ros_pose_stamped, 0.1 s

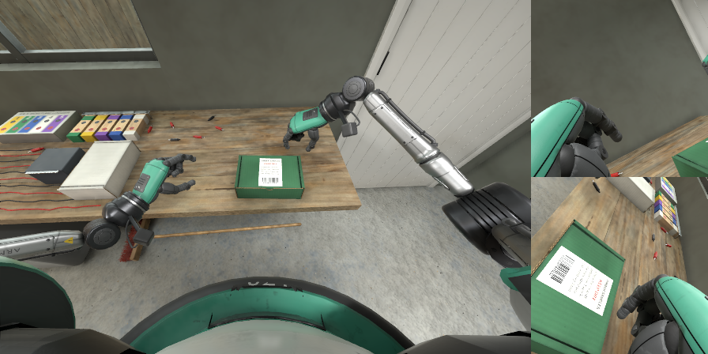R 506 -97 135, 10 -1 -99, 13 99 0, 32, tips 15 14 124, 15 79 125, 6 44 75, -10 41 66, -21 39 60. L 394 209 149, 64 -47 -61, -64 11 -76, 32, tips 15 -14 124, 15 -79 125, 6 -43 74, -10 -40 66, -21 -39 59. Base. Head 1 51. Camera 95 1 531, 59 1 -81, 1 -100 0
right_pose: {position: {x: 0.5056, y: -0.0971, z: 0.1354}, orientation: {x: 0.066, y: 0.996, z: -0.002, w: 0.052}}
right_gripper: {position: 0.0321}
right_thumb: {thumb_x: 0.0150, thumb_y: 0.0144, thumb_z: 0.1244}
right_index: {index_x: 0.0150, index_y: 0.0794, index_z: 0.1253}
right_middle: {middle_x: 0.0062, middle_y: 0.0437, middle_z: 0.0746}
right_ring: {ring_x: -0.0103, ring_y: 0.0407, ring_z: 0.0661}
right_little: {little_x: -0.0215, little_y: 0.0391, little_z: 0.0597}
left_pose: {position: {x: 0.3939, y: 0.2089, z: 0.1491}, orientation: {x: -0.516, y: 0.733, z: -0.421, w: 0.140}}
left_gripper: {position: 0.0322}
left_thumb: {thumb_x: 0.0152, thumb_y: -0.0142, thumb_z: 0.1240}
left_index: {index_x: 0.0152, index_y: -0.0793, index_z: 0.1252}
left_middle: {middle_x: 0.0064, middle_y: -0.0434, middle_z: 0.0743}
left_ring: {ring_x: -0.0101, ring_y: -0.0403, ring_z: 0.0661}
left_little: {little_x: -0.0213, little_y: -0.0395, little_z: 0.0592}
base: {forward: 0.0000, left: 0.0000, turn_left: 0.000}
head: {pan: 0.012, tilt: 0.891}

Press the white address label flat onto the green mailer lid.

right_pose: {position: {x: 0.5054, y: -0.1281, z: 0.1441}, orientation: {x: 0.079, y: 0.995, z: -0.002, w: 0.061}}
right_thumb: {thumb_x: 0.0156, thumb_y: 0.0146, thumb_z: 0.1243}
right_index: {index_x: 0.0153, index_y: 0.0797, index_z: 0.1250}
right_middle: {middle_x: 0.0062, middle_y: 0.0437, middle_z: 0.0745}
right_ring: {ring_x: -0.0105, ring_y: 0.0411, ring_z: 0.0654}
right_little: {little_x: -0.0215, little_y: 0.0394, little_z: 0.0599}
left_pose: {position: {x: 0.3900, y: 0.2129, z: 0.1558}, orientation: {x: -0.516, y: 0.733, z: -0.421, w: 0.140}}
left_gripper: {position: 0.0321}
left_thumb: {thumb_x: 0.0153, thumb_y: -0.0142, thumb_z: 0.1240}
left_index: {index_x: 0.0156, index_y: -0.0795, index_z: 0.1251}
left_middle: {middle_x: 0.0062, middle_y: -0.0434, middle_z: 0.0740}
left_ring: {ring_x: -0.0102, ring_y: -0.0403, ring_z: 0.0662}
left_little: {little_x: -0.0213, little_y: -0.0392, little_z: 0.0589}
base: {forward: -0.0001, left: 0.0001, turn_left: 0.000}
